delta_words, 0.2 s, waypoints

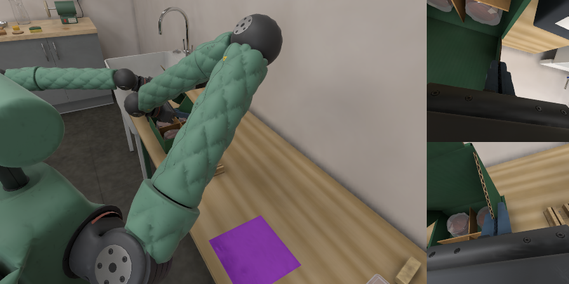R -96 536 871, 80 44 42, 46 1 -89, 3. L -198 537 1058, 75 51 43, -51 3 86, 3. Base. Camera 702, 2 61 79, 100 -3 0

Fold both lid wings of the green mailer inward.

R left 11 down 18 near 5 tipaway 4 tipright 6 open 1 L left 10 down 17 near 6 tipaway 4 tipright 6 open 10 B500500500
